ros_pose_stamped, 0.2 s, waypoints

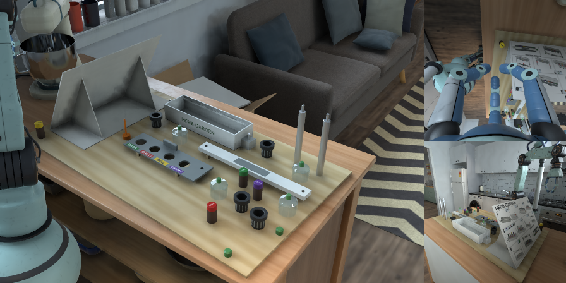R 278 342 327, 0 1 -100, 84 -54 0, 20, tips 0 -18 146, 15 9 146, -16 9 147. Base. Camera -563 -901 889, 71 44 -54, 53 -85 0
pose: {position: {x: 0.2780, y: 0.3416, z: 0.3268}, orientation: {x: -0.877, y: -0.481, z: -0.004, w: 0.003}}
gripper: {position: 0.0197}
thumb: {thumb_x: 0.0000, thumb_y: -0.0181, thumb_z: 0.1465}
index: {index_x: 0.0149, index_y: 0.0085, index_z: 0.1462}
middle: {middle_x: -0.0160, middle_y: 0.0089, middle_z: 0.1468}
base: {forward: 0.0000, left: 0.0000, turn_left: 0.000}

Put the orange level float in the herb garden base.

pose: {position: {x: 0.2765, y: 0.3420, z: 0.3270}, orientation: {x: -0.877, y: -0.481, z: -0.005, w: 0.002}}
gripper: {position: 0.0195}
thumb: {thumb_x: 0.0000, thumb_y: -0.0180, thumb_z: 0.1464}
index: {index_x: 0.0151, index_y: 0.0088, index_z: 0.1463}
middle: {middle_x: -0.0160, middle_y: 0.0086, middle_z: 0.1463}
base: {forward: 0.0351, left: -0.0184, turn_left: -0.070}
